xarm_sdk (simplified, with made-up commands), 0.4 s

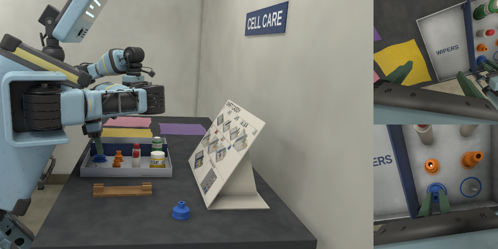R 282 98 48, 20 -7 -98, -28 -96 1, 16. L 469 268 207, 0 -1 -100, -77 -64 1, 110. Base. Camera -8 -1172 462, 45 86 -22, 89 -45 5
right.set_servo_cartesian([281.9, 97.9, 48.1, 179.5, -12.0, -16.3])
right.set_gripper_position(127)
left.set_servo_cartesian([468.5, 268.1, 206.7, 179.5, -0.2, -50.4])
left.set_gripper_position(850)
base.move(0.0, 0.0, 0.0)

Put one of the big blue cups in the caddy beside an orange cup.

right.set_servo_cartesian([281.8, 97.8, 48.0, 179.5, -12.0, -16.2])
right.set_gripper_position(236)
left.set_servo_cartesian([468.5, 267.9, 206.8, 179.5, -0.2, -50.4])
base.move(0.0, 0.1, 0.0)
